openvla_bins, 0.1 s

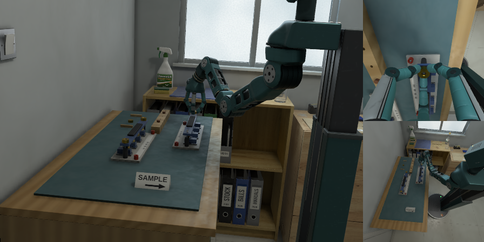R 60 -50 1889, -6 96 27, 78 21 -59, 19, tips 0 -16 151, 15 9 151, -18 10 152. Base. Camera 1409, 5 -96 -27

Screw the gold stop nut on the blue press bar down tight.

128 128 128 128 132 129 7 128 128 128 128 128 128 129 128 128 128 128 128
